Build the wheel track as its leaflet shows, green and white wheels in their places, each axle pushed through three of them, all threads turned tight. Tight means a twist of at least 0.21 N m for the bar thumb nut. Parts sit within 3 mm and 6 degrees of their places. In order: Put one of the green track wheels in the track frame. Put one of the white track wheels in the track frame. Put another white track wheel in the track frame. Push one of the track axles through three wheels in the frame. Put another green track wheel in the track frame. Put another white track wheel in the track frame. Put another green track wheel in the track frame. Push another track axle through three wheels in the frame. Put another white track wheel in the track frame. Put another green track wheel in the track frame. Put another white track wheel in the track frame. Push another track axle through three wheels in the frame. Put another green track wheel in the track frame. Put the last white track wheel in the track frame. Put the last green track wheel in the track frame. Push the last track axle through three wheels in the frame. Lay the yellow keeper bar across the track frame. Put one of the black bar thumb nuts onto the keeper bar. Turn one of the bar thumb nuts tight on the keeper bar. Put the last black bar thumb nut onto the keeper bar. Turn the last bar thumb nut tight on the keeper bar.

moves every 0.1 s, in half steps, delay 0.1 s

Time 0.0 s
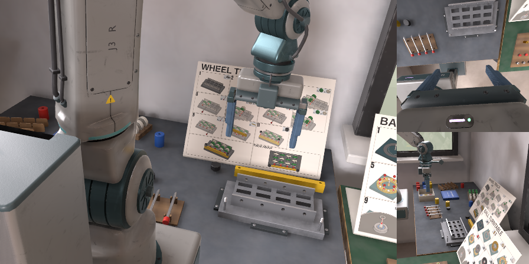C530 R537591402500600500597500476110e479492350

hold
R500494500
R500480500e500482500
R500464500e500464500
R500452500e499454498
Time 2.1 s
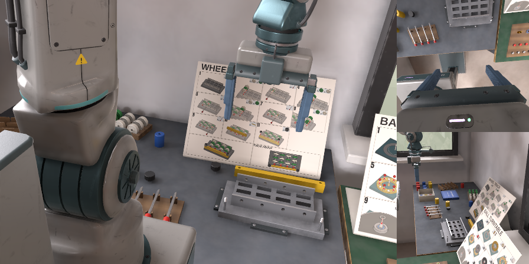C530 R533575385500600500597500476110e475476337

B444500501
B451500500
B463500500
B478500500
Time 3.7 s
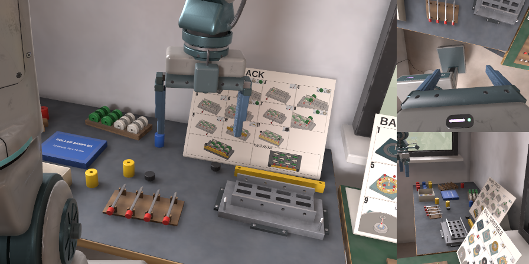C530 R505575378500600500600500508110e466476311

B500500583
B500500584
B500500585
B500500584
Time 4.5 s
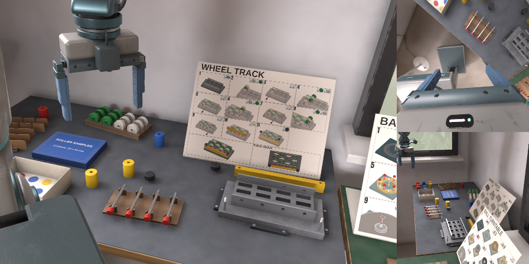C530 R464575390500600499585500553110e461476312

B500500562
B500500555
B500500547
B500500538
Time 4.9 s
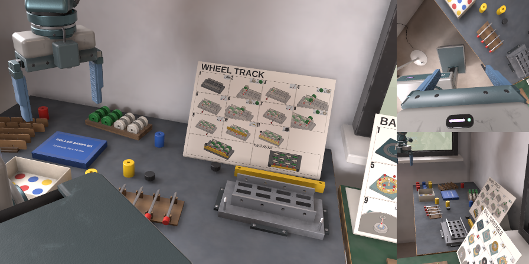C530 R449575389500600499574500567110e459476312

B500500529
B500500519
B500500510
R503500501 B503500499
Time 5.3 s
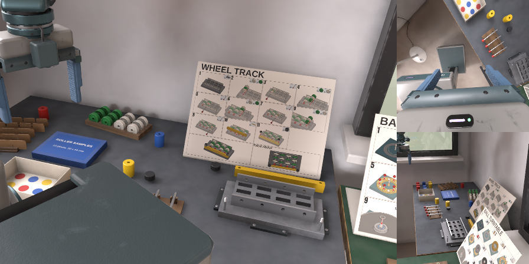C530 R442575388500600500569500573110e458476312

B511500487
B523499472
B535499458
B545498447
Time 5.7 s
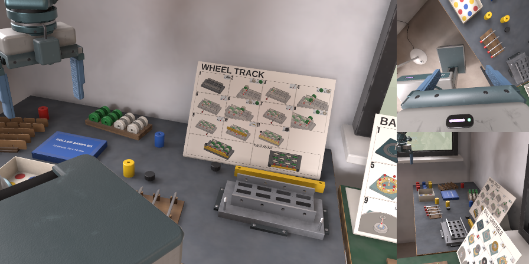C530 R442575393500600500572500569110e455476315

R499500503 B553497438
R501500502 B559496430
B564496426
B566495424
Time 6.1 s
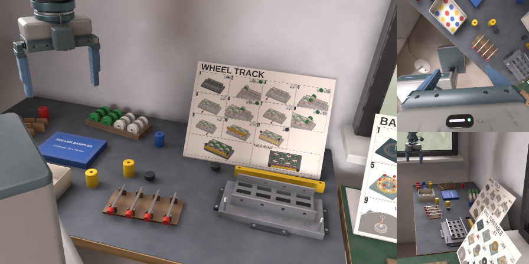C530 R444575412500600500584500555110e443476332

B566495423
B564495426
B561496432
B555496438
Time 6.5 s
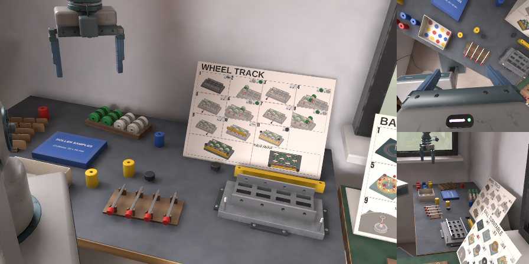C530 R451575434500600500594500534110e432476356

B547497447
B537498459
B526499472
B514499485
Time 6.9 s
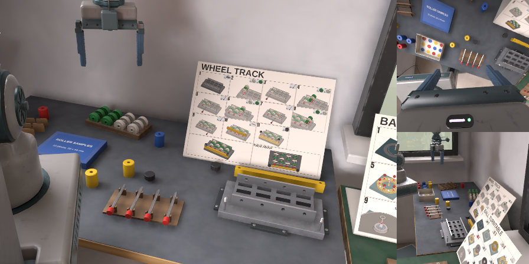C530 R459575448500600499598500520110e428476375

R499498498
hold
R499500498
hold
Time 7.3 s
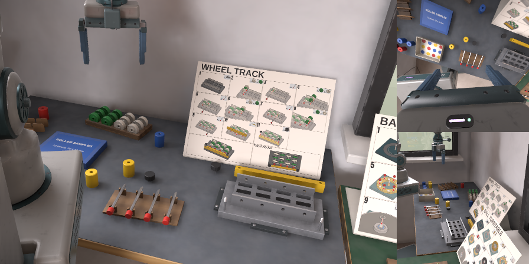C530 R459575450500600500598500519110e428476379

hold
hold
R488534538500486500489 B500500500
R476568579500474500478
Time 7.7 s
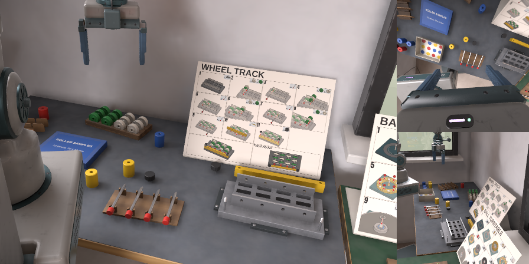C530 R459575450500600500598500520110e428476379

R468584600500468500500
R468582597500466500488
R471580591502466499500
R470582596502468499489
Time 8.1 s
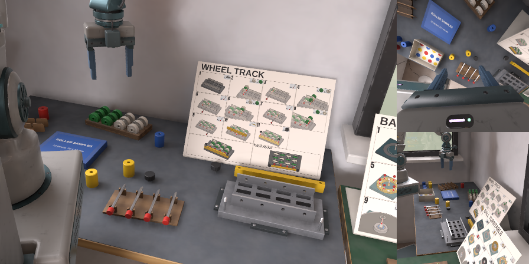C530 R453593470500600499591501542076e421478407

R468582597503468501500
R470582596503468501489
R471580593503466501500
R469580594503466501489
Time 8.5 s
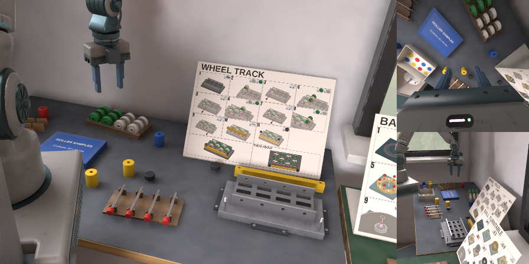C530 R446610490500600499578500562054e417489432

R468582597503468501500
R468582597501468502489
R468582597500466500500
R470580596502466499488
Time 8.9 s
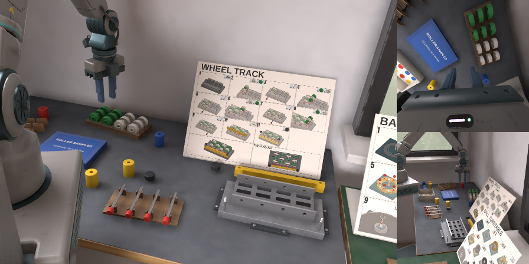C530 R440627510500600499561501579032e417504451

R469580594503468501500e495592569
R472574588503470501500
R481548556503480501500
R492516521
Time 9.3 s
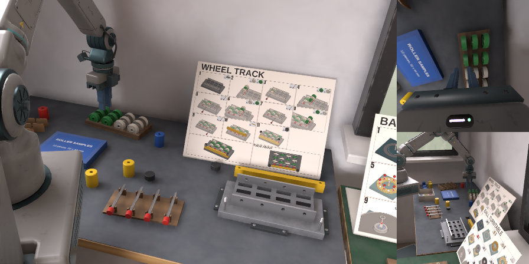C530 R434644528500600499541501591020e416523466

hold
hold
R501500502
hold
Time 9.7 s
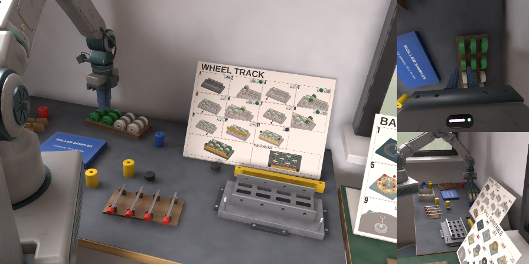C530 R433644529500600500540500592020e416525468

hold
hold
R503516501
R506530501
R506536501
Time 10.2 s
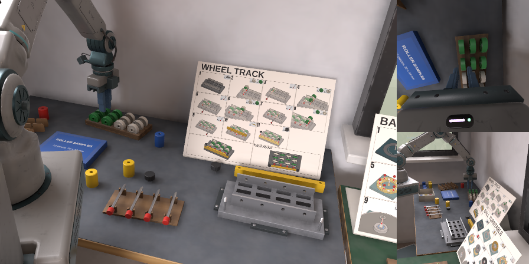C530 R434646529500600500540500592020e416526468

R503532501
R502526499
R500522500
R500512500
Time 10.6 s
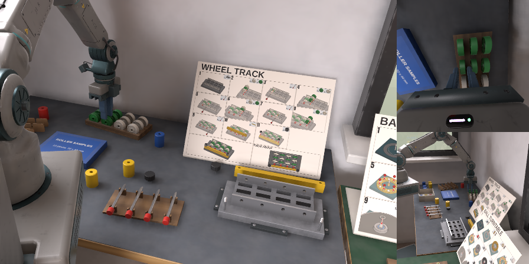C530 R435653529500600500540500592020e418531470

R500504500
hold
R500500500500500500486
hold
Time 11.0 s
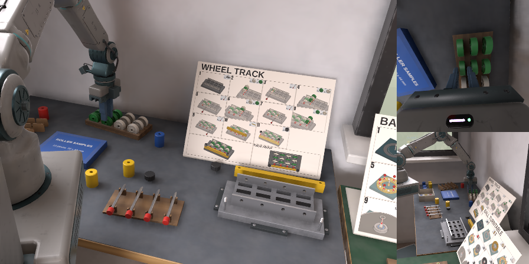C530 R435654530500600500540500592020e418532471

hold
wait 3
R500484500
R502464499
R507434493
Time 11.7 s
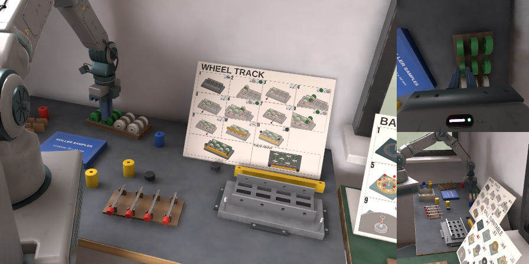C530 R434653530500600500540500592013e418531470

R522416482
R555436456500498500500
R585474431497496499500e543454471
R602496418498496501500e556464473
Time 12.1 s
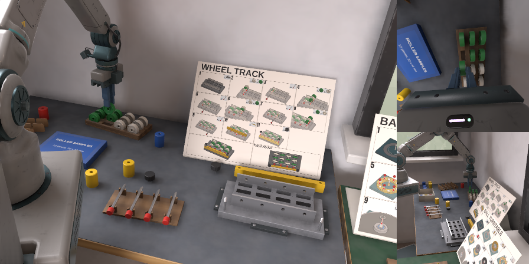C530 R440639525500600501540499592013e420519464

R604500417500496500500
R605500414500494500500
R605500414
R606500416499496498500
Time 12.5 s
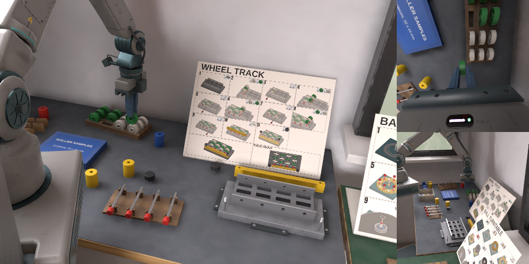C530 R462638507500600500536500593013e434512458

R606500416499494498500
R604498417
R604498417500496500500
R605500414500496500500
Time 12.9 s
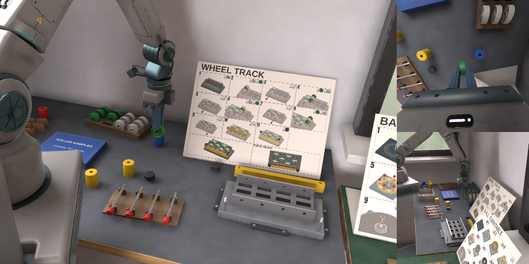C530 R484638490500600500533500594013e449509450

R605500414500496500500e566498459
R605500414499494498500
R603500415499494498500
R604500417500496500500
